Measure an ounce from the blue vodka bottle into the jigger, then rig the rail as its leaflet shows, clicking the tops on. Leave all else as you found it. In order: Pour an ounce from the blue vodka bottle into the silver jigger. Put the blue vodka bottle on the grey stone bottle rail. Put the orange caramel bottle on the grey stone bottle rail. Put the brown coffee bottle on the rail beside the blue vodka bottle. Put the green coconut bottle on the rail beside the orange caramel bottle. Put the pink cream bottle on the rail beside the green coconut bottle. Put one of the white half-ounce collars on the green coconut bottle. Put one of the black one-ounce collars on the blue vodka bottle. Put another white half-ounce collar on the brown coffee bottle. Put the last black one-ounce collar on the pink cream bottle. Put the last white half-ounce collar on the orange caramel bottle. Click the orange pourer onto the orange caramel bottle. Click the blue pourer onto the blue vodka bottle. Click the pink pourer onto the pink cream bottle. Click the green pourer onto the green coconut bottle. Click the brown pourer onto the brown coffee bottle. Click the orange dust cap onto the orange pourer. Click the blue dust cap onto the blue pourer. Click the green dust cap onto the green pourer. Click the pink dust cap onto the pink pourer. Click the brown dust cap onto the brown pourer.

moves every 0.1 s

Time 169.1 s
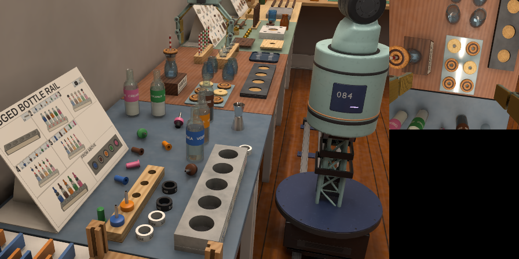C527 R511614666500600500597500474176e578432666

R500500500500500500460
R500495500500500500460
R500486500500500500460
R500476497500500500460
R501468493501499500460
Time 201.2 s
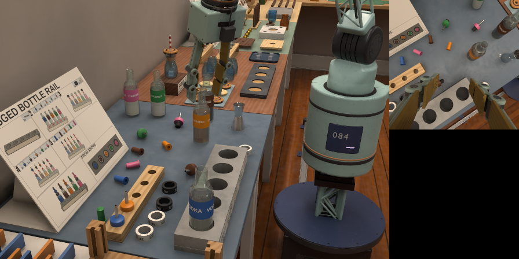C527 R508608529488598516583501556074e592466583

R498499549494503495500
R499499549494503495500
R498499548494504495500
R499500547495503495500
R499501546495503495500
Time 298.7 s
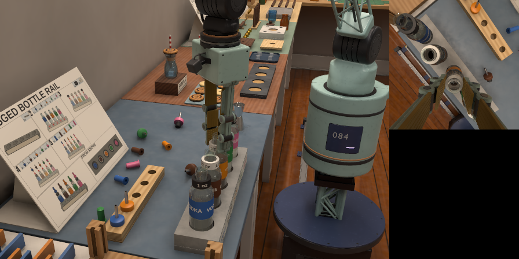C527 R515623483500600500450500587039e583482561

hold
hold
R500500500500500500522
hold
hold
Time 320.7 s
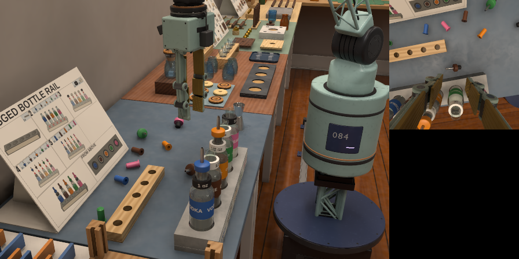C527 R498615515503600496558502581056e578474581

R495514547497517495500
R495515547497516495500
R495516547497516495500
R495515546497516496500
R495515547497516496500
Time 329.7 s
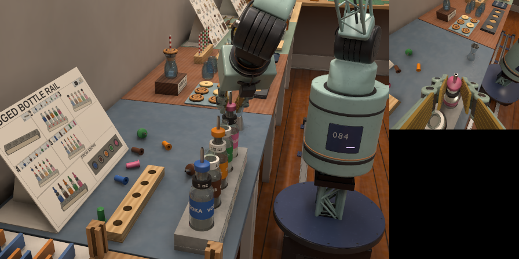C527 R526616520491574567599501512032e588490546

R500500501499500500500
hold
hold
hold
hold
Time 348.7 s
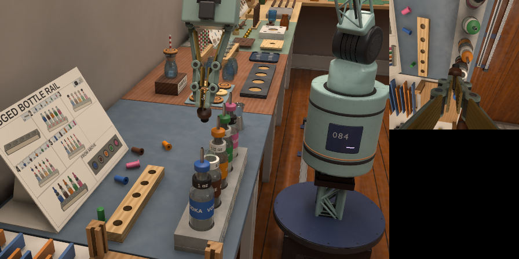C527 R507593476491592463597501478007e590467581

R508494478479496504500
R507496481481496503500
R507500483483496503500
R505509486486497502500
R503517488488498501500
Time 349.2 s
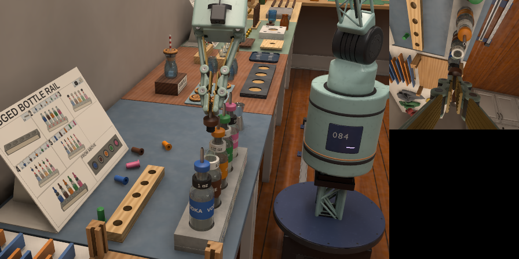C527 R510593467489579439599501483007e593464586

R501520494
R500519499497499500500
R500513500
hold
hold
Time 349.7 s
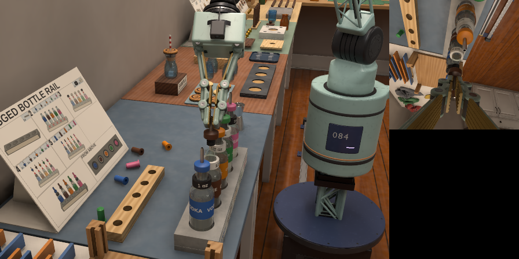C527 R510600465490574434599500485007e589467584

hold
R500502500
R500504500
R500505500
R500506500
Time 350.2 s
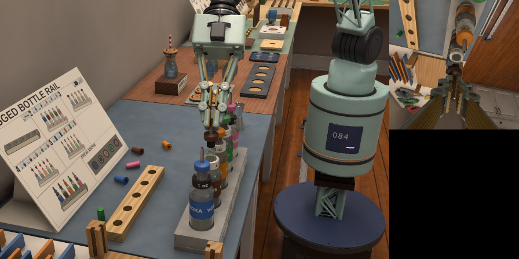C527 R510602465490575434599500485007e589467584

R499506500501500500500
R499506500
R500506500
R500506500
R500506500
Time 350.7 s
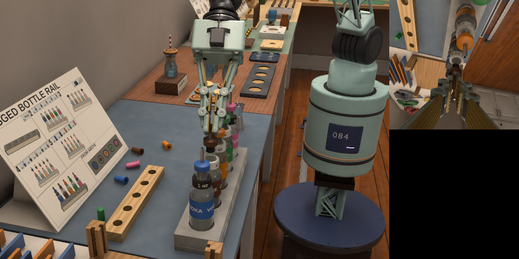C527 R510605465490575435599500485007e587468583

R500505500
R500505500
R500506500
R500506500
R500505500
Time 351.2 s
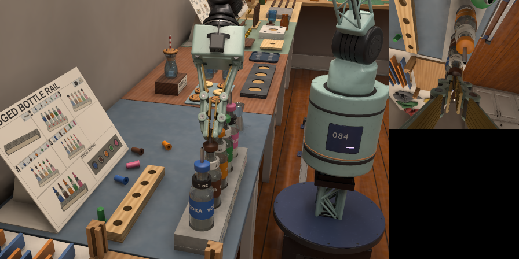C527 R510608465490575435599500485007e586469581

R500505500
R500506500
R500507500
R500509500
R500500500500500500500
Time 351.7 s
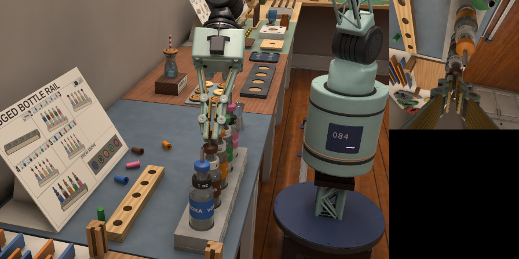C527 R510609465490574434599500485007e585470581

hold
R500500499501500500500
hold
hold
hold
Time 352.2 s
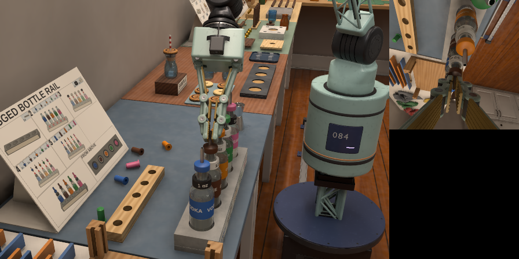C527 R510609465490575434599500485007e585470581

R500500500500500500532
hold
R501500500
hold
R500500500
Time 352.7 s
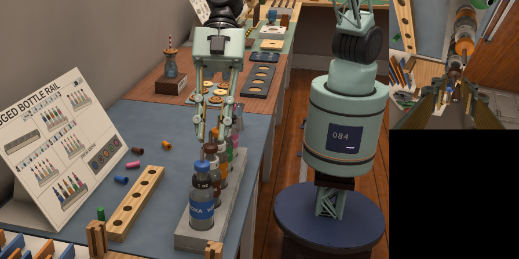C527 R510609465490575434599500485039e585470581

hold
hold
R501496502
R501488506
R502476511
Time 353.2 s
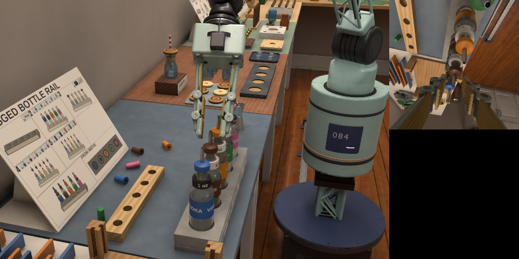C527 R510606467490575434599500485039e587469582

R502466514
R500461515501499500500
R496462517502498500500
R490478524503496499500
R485500535504493499500
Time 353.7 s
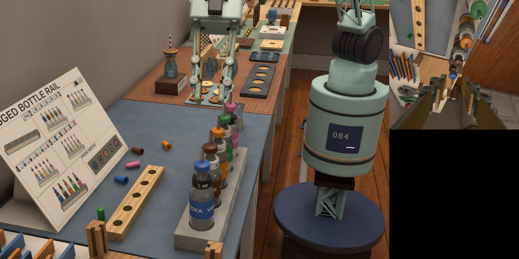C527 R509590477492576436599501489039e593462593

R482519541504491499500
R483525542503491499500
R483527541504492499500
R483528541505492499500
R483527541505492499500
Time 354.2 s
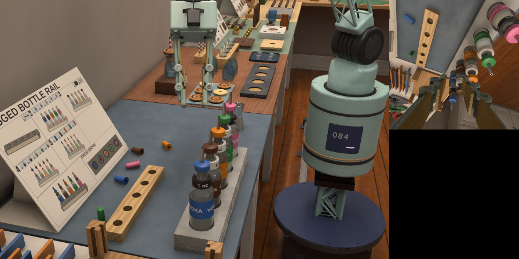C527 R500601497501580440600501503039e581465598

R483527542505493500500
R483527542505492500500
R483527541505492500500
R482528541505492501500
R483527541505492501500
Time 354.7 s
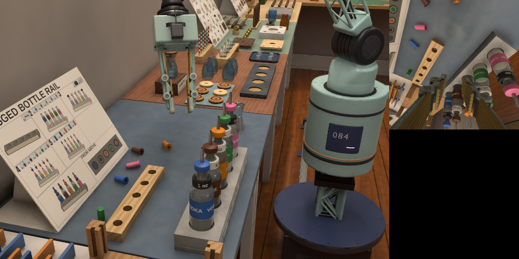C527 R491615518509583445599501517039e568471603

R483527542505493501500
R483527541506493501500
R484527541505492501500
R483527541505492501500
R483527542505493501500
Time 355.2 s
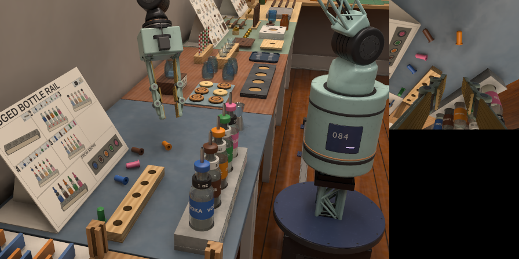C527 R482630543515587453595501532039e555479609

R484526541505493502500
R483527540505492502500
R484527538505492502500
R488526529505494502500
R495522514
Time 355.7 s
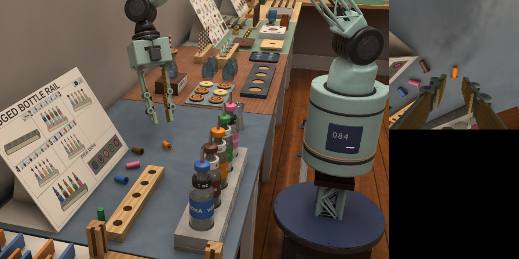C527 R474644561519590460590500544039e543487615

R499515503
R500507500
R500501500
hold
hold
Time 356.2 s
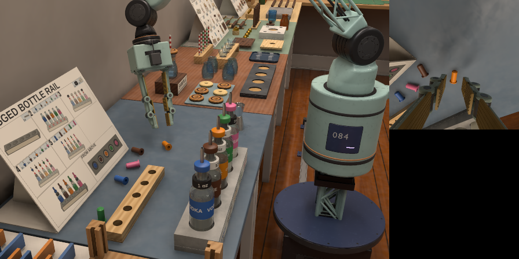C527 R474647561518591462590501544039e542489614

R500503499
R501508497
R502514494
R504518492
R504520492
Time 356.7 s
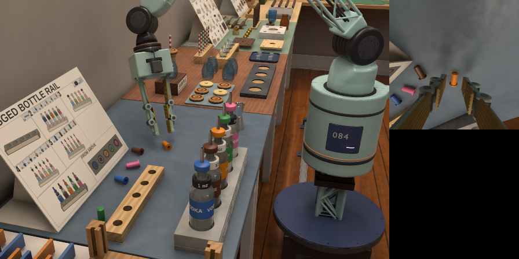C527 R475653558518591462590500544039e540491612

R504520492
R503517493
R503514494
R502509496
hold
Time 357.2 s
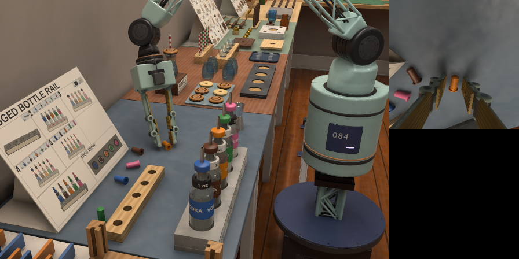C527 R477660555518591462590500544039e537495609

R500500500
hold
R500500500500500500468
hold
hold
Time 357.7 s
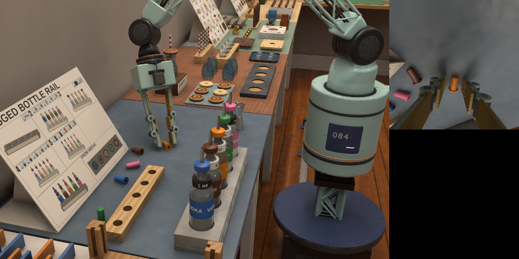C527 R477660555518591462590500544034e537495609

hold
hold
hold
hold
R500495500
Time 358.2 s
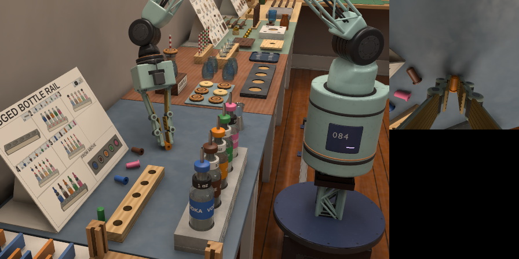C527 R477660555518591462590500544016e537495609

R500487500
R500475500
R500464500
R501456499501499500500
R503453496503498500500
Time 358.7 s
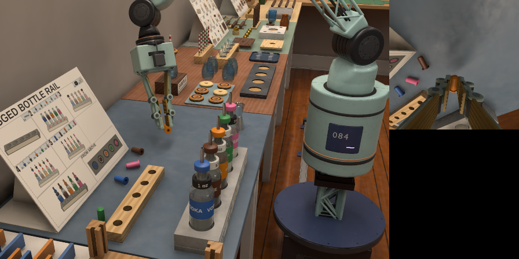C527 R477643555517591463590501544016e545487611

R505455490506497502500
R509457484509496503500
R513461477513496506500
R516466472516495508500
R518473467518493510500
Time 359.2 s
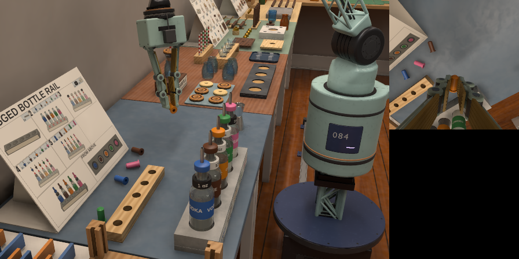C527 R483622545509598483586501550016e563475603

R518479466519493511500
R519484465519493511500
R519486465519493512500
R519487465518493513500
R520486465518493514500
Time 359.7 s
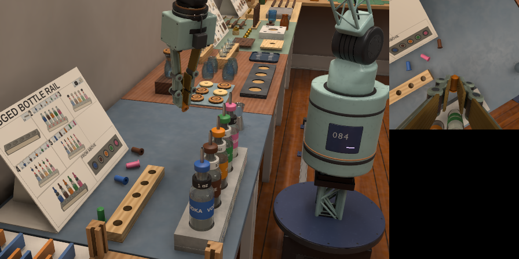C527 R493613527488598515579501561016e580472583

R520486464518493514500
R520486463518493515500
R521486462519493516500
R521486462519493517500
R521486462518493518500
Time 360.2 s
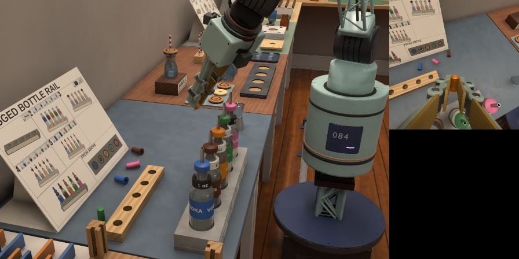C527 R503606510462584538572500570016e594476561

R521487463517493518500
R521486462517492518500
R521486462517492519500
R521486463517493519500
R520488464515493519500
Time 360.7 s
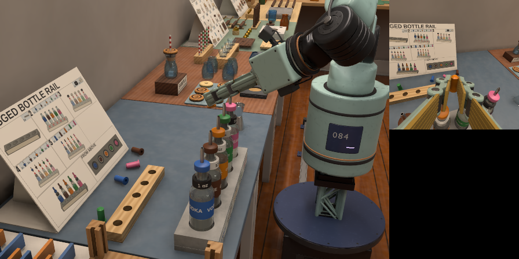C527 R515597488432552552560500580016e608487539

R517492469514494518500
R512501479510496513500
R506509488506497508500
R502508496
R501504499
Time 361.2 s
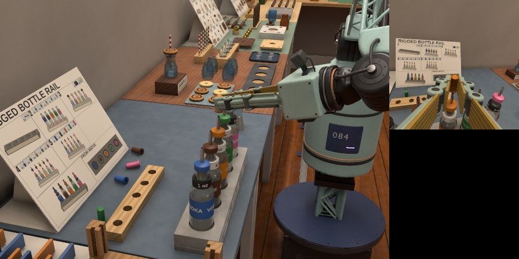C527 R519597480421533552556500583016e614498525

hold
hold
hold
R500503501
R500505501
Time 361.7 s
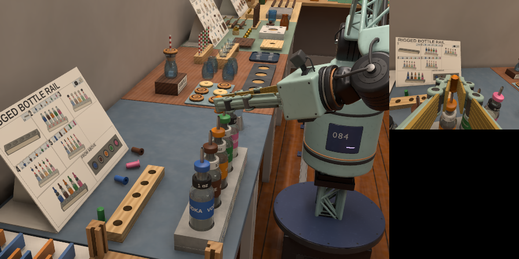C527 R519598480422534552556500583016e614498525

R500506501
R500506500
R500506500
R500506500
R500506501
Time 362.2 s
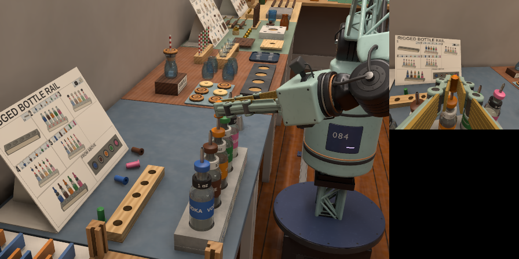C527 R519601480422533552556500583016e614499524

R500506500
R500506500
R500506500
R500506500
R500506500
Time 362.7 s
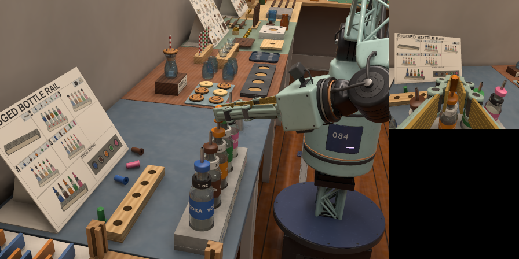C527 R519604480422533552556500583016e614501523

R500506500
R500506500
R500506500
R500506500
R500506500
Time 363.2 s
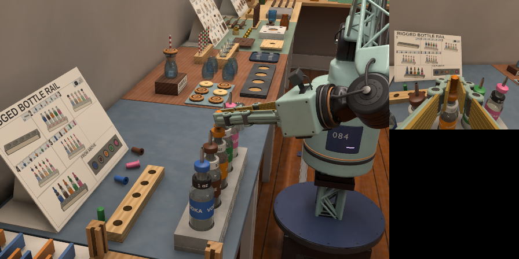C527 R519607480422533552556500583016e613503522

R500506500
R500505500
R500505500
R500507500
R500509500
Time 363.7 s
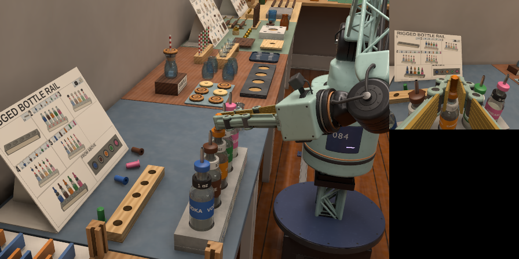C527 R519609480421532552556501583016e613504520

R500500500500500500500
R499500500500500499500
hold
hold
R500501500500500500500
